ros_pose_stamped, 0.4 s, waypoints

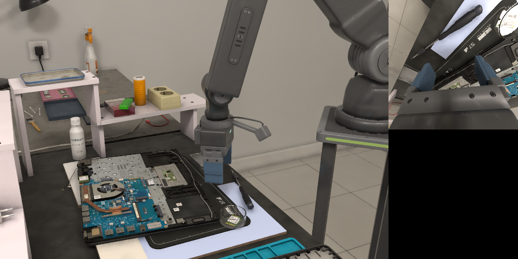R 291 116 67, -4 -2 -100, -11 99 -1, 84. Camera 42 901 477, 34 -87 -36, -93 -36 0
pose: {position: {x: 0.2907, y: 0.1163, z: 0.0667}, orientation: {x: 0.053, y: -0.998, z: 0.007, w: 0.021}}
gripper: {position: 0.0844}

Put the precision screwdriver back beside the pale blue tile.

pose: {position: {x: 0.3171, y: 0.0943, z: 0.0565}, orientation: {x: 0.267, y: -0.963, z: -0.007, w: -0.012}}
